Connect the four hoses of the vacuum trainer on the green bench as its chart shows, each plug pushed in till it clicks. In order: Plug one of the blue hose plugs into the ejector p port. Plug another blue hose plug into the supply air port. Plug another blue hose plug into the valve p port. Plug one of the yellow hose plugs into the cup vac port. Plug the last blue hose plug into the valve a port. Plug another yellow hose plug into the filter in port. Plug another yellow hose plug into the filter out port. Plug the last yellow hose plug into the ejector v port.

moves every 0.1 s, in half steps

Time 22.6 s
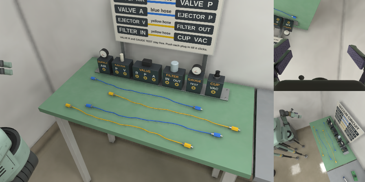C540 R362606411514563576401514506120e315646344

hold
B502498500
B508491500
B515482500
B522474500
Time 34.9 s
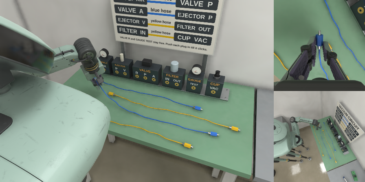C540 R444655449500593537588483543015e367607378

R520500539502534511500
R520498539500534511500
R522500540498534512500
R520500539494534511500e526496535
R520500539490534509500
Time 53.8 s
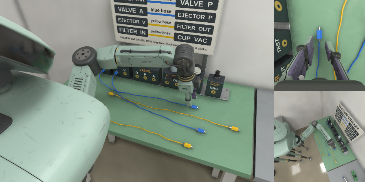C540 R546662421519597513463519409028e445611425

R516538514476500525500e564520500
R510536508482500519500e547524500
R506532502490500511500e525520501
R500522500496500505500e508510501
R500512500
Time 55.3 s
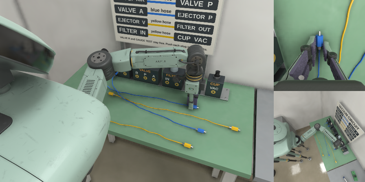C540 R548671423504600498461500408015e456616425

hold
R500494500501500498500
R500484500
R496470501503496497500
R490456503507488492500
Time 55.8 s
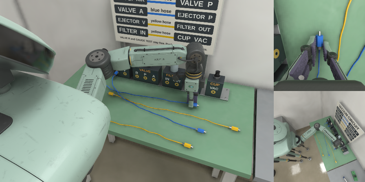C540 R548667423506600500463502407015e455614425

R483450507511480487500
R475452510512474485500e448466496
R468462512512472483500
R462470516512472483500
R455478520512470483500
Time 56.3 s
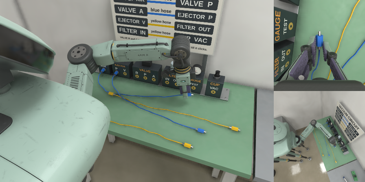C540 R539656427519597515489518402015e440607424

R452486521511470483500
R452494521510472484500e429492489
R452498521510470484500e433490486
R449500524507468486500e435494485
R446502527502468488500e440500484
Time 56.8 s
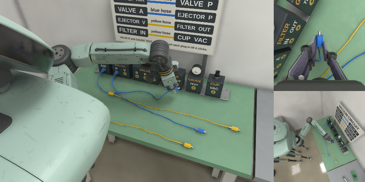C540 R526654432527592530520525405015e421605421

R446502527499468491500
R444500526496466492500
R443500528494464494500
R443500528491464495500
R445500529490466498500e466496483
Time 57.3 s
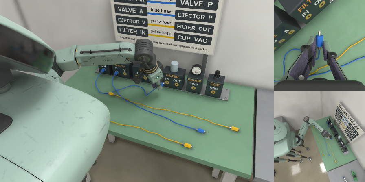C540 R510655440522592533551518416015e408607416

R448500526487468502500e475494487
R450500527484470503500e483496489
R452500527482470504500e486496493
R454506528481470506500e491496495
R457512531481470506500
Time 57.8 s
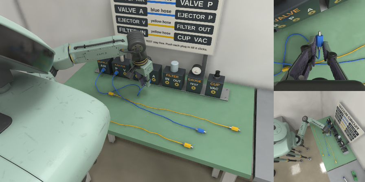C540 R497655447511597523572508432015e403606414

R463518538481468506500
R477524541482468504500
R490526539482470504500
R500524534482470504500
R505520527485474505500
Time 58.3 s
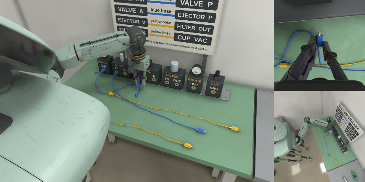C540 R493661457503600507589500454015e407609417

R507514517490482503500
R505508510496490501500
R501502504
hold
hold
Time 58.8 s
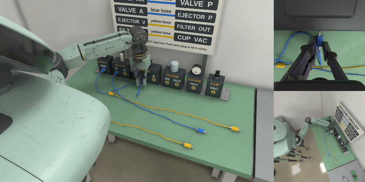C540 R494663459502600504592500460015e411610419

hold
R504500508499498502500
R506500513e514492503
R506500513
R504500512
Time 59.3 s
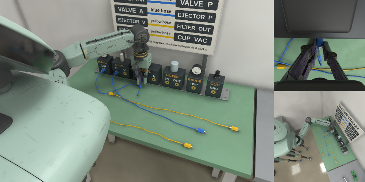C540 R495663461501600503592500461015e413609419

R505502510
R505502510
R506500513
R507500515503500499500
R508500518
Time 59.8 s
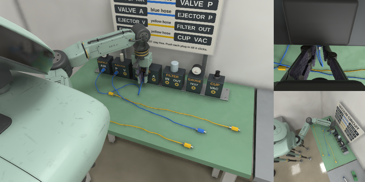C540 R496663464501600503592500461015e415610420

R508500518
R506500513
hold
R504500508
R501500503
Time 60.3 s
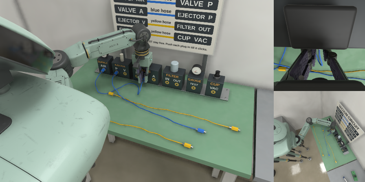C540 R496663464501600503592500461015e416610421

R501500498
R499500497
R499500497500500500500
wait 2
R499500497500500500514
hold
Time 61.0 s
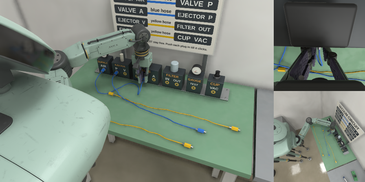C540 R496663464501600504592500462015e415610420

hold
hold
hold
hold
R501496498
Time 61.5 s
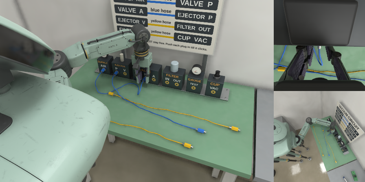C540 R496663464501600504592500462029e415610420

R501488498
R496476492505506498500
R493466485512514496500e472478483
R492462469517522495500e461474477
R496466454519528494500e456480475
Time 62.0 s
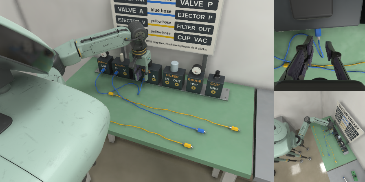C540 R494655459505599514587502451029e409606417

R510476442521530495500e461490479
R532484435521530495500e479490486
R549490435519532494500e498490495
R561496437520532492500e509496503
R569498440518532492500e522500510
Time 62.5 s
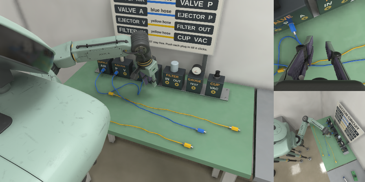C540 R506652442517594530569510429029e405603414

R570502442515532495500e531500513
R575500440512536496500e543496516
R578500437507536498500e555496520
R581500436504538501500e566500522
R581502434503538503500e573500520
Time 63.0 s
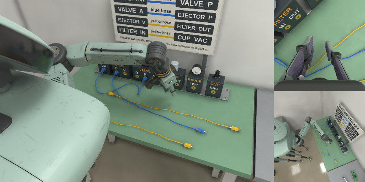C540 R527652425528591530542516411029e418603419

R581500434503536503500e577496515
R581500434504538501500e574496512
R581500434504538501500e577502511
R581500436503538499500e574504508
R583500434503538499500
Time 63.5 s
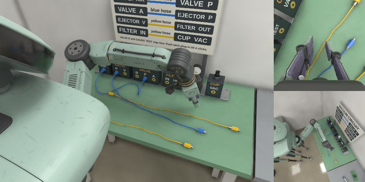C540 R549652407536591521508520402029e440602422

R583502434504538499500
R578508437508536501500e580504495
R576514438510536502500e581502489
R566518447510534502500e572506488
R554520458512534502500e559508490
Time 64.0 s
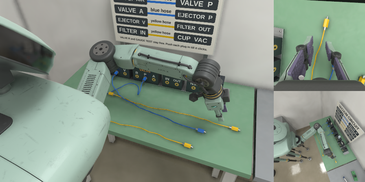C540 R570655391540590516475527407029e462603421

R539518469510528502500e542504490
R525512479508520501500e528506493
R512506490504510501500e514504497
R505502498502504501500
hold
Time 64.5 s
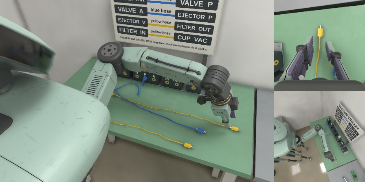C540 R575658387540590516463532413029e469604419

R500498500
hold
hold
R506504502495500509500
R513510505491500518500
R523522508488500528500
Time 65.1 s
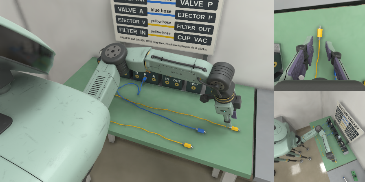C540 R576659388532594512460525412029e473605418

R526530510484500532500
R524536509483500534500
R519538507487500531500
R511536504489500524500
R506532502495500515500
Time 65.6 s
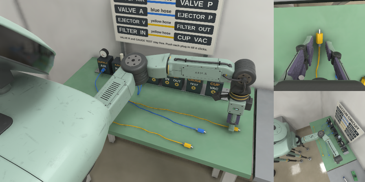C540 R581669390506600498457501410029e489613412

R502524501497498508500e515508493
R500514500
R500504500
hold
hold
R500500500500500500471
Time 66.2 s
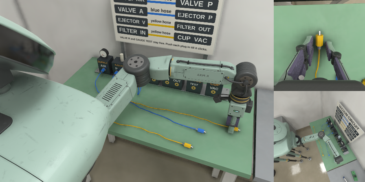C540 R582671390504600498457500410029e491614411

hold
hold
hold
hold
hold
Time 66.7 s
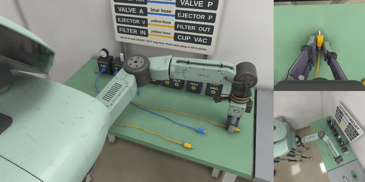C540 R582671390504600498457500410015e491614411

hold
hold
R500494500
R500484500501500498500
R499468502502496494500
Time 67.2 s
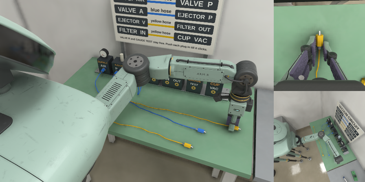C540 R582669390505600498458500409015e491613411

R496450505503486491500
R492444510504476489500e473460505
R490450516505470487500
R489460519504468484500
R485470524502468482500
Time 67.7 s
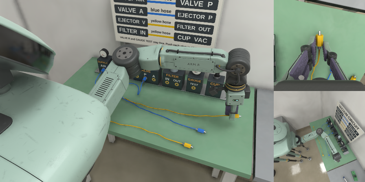C540 R579656394517598505482508402015e483605413

R484480526502466482500
R484492526502466482500
R483498528501466485500e457486512
R482500532498466487500e461496514
R482500532495464490500e472520518
